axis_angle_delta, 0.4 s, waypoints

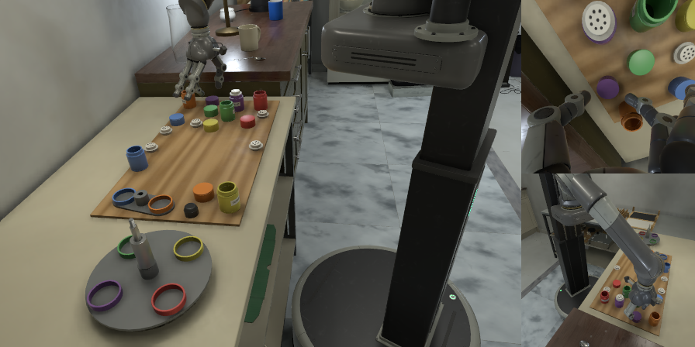R 716 -77 76, 0 0 -100, 8 100 0, 60, tips 0 -43 176, 30 124 157, 0 40 178, -30 123 158. Base. Camera -182 800 533, 52 -64 -56, -81 -58 -8

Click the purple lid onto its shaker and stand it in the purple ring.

position: -0.1 0.0 -2.1; rotation: -0.11 -0.66 -0.75 0.1; gripper: 6.0; thumb: 0.0 0.0 0.0; index: 0.0 0.0 0.0; middle: 0.0 0.0 0.0; ring: 0.0 0.2 -0.2
